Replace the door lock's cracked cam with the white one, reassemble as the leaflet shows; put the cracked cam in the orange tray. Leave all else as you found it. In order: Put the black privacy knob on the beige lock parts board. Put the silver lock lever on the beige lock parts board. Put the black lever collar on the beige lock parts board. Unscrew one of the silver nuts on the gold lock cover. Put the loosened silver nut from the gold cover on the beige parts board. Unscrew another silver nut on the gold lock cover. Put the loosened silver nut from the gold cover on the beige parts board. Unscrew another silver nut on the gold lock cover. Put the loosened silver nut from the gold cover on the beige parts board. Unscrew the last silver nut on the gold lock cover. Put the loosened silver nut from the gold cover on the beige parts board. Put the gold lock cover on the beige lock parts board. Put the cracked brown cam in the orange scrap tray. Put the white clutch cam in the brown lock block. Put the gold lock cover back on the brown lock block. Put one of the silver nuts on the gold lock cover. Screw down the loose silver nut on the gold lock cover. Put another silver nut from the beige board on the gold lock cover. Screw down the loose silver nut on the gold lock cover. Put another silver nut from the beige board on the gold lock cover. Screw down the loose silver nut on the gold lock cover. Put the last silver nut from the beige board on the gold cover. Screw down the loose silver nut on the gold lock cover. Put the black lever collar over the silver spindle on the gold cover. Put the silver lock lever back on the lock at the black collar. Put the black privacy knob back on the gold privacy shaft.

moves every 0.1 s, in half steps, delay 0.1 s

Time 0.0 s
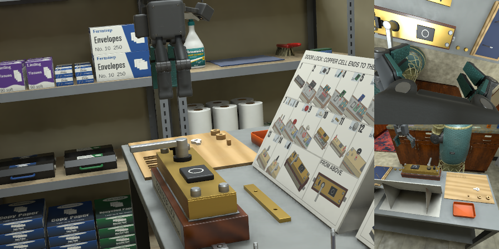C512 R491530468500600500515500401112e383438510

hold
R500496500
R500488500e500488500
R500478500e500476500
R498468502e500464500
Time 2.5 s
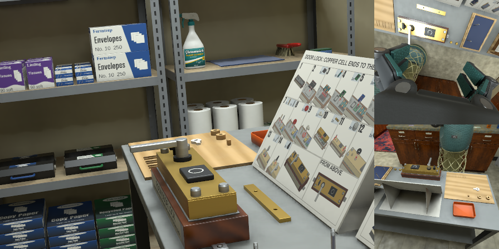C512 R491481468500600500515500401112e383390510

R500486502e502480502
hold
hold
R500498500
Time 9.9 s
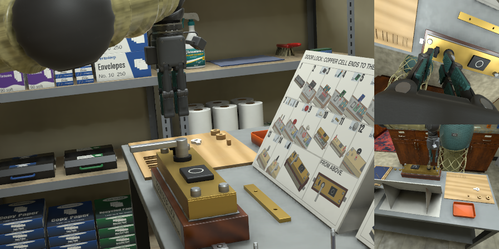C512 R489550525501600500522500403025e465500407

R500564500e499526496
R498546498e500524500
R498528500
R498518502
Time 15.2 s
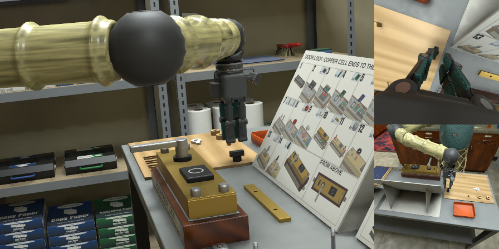C512 R520566561502600501522500403038e483507446

R463420435498500502500e479464435
R460428432e477466433
R456436428e471468426
R457438424e467468422
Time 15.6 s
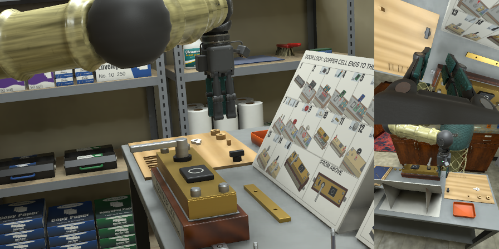C512 R511550547501600501522500403038e478499430

R454444420e465480425
R452452419e461484421
R449460415e456488420
R449472415e452492419
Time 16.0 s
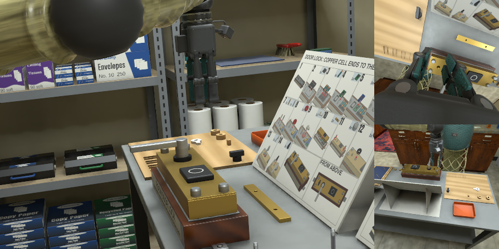C512 R501539529501600501522500403038e469495413

R452488417e450498421
R460512432e456510432
R472538454e470522454
R484564476e486534476
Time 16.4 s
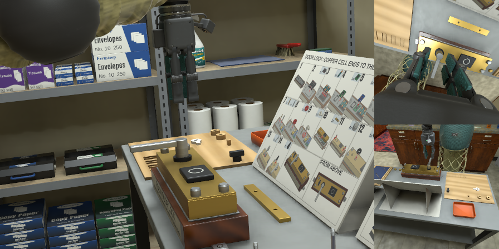C512 R493539515501600501522500403038e460497399

R495584493e496538488
R498586500e502536498
R498572500e499528496
R498550500e500520500
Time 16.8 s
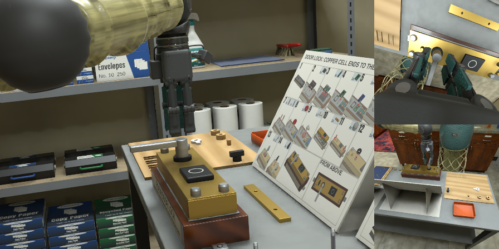C512 R491558513500600500522500403038e459504397

R498530500e500514500
R500516502e500508498
R500512502
R500508500
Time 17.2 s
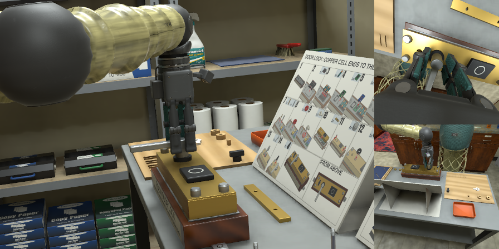C512 R491563513500600500522500403038e459507397

hold
hold
R498498502500500500463
hold
